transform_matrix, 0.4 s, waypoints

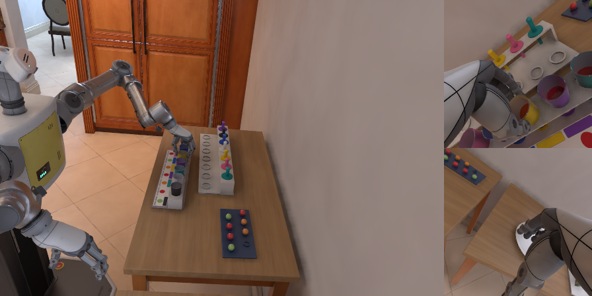R 407 -387 226, 0 0 -100, 100 0 0, 104, tips 9 -10 133, 25 112 135, 7 113 135, -11 113 131. L 543 374 92, 0 0 -100, -100 -7 0, 36, tips 14 -23 134, 26 -76 135, 7 -75 135, -11 -47 60. Base. Camera 728 -884 908, 0 86 -52, 99 6 10
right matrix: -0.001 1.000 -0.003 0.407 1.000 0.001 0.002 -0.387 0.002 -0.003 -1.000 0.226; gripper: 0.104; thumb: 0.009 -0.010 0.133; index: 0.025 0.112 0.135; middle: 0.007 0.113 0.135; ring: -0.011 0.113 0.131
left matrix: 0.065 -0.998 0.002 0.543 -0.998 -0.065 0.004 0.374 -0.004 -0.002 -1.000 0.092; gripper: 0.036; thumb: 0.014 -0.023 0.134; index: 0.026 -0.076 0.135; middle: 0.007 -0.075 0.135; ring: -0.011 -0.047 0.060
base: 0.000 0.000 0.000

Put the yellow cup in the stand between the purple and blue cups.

left matrix: 0.065 -0.998 0.002 0.543 -0.998 -0.065 0.004 0.374 -0.004 -0.002 -1.000 0.091; gripper: 0.039; thumb: 0.014 -0.021 0.134; middle: 0.007 -0.076 0.135; ring: -0.011 -0.046 0.060
